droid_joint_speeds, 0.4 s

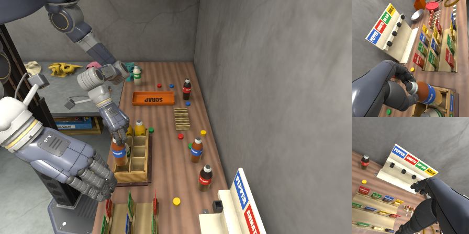R joints 82 70 -50 105 70 -96 9, 430 -412 449, 0 0 -100, 100 0 0, 96, tips 15 -12 123, 21 106 124, 4 106 125, -13 107 122, -28 104 102. L joints 2 35 -73 105 7 -84 40, 364 -119 241, 7 1 -100, -79 61 -5, 20, tips 14 -29 124, 24 -64 126, 6 -63 125, -10 -43 56, -22 -41 51. Torso joints 744. Base. Camera 636 -624 834, -8 75 -66, 99 14 4

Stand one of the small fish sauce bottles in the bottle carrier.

[0.00, -0.01, 0.00, 0.00, 0.00, 0.00, 0.00, 0.00, 0.000, 0.000, 0.000, 0.000, 0.000, 0.000, 0.000, 0.000, 0.000, 0.000, 0.000, 0.000, 0.000, 0.000, 0.000, 0.17, -0.20, -0.20, -0.16, -0.18, 0.30, -0.01, 0.94, 0.000, 0.000, 0.000, 0.000, 0.000, 0.000, 0.000, 0.000, 0.000, 0.000, 0.000, 0.000, 0.000, 0.000, 0.000, 0.002, 0.000, 0.000, 0.000]
